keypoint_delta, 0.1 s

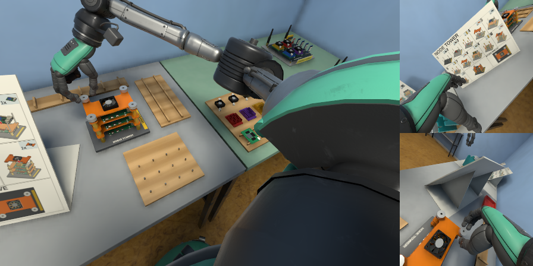R -273 356 392, -1 100 -1, -80 -2 -61, 24, tips 14 27 124, 24 66 125, 6 66 125, -10 41 57, -22 41 52. L -494 269 -116, 0 100 0, 29 0 -96, 96, tips 15 12 123, 21 -106 124, 4 -106 125, -13 -107 122, -28 -104 102. Base. Head -46 46. Camera 482, 7 78 62, 100 -10 0

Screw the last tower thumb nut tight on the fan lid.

R498502500488501515514501482t500500500i500501501m500501500r500499505l501499503 L500500500 B500500500
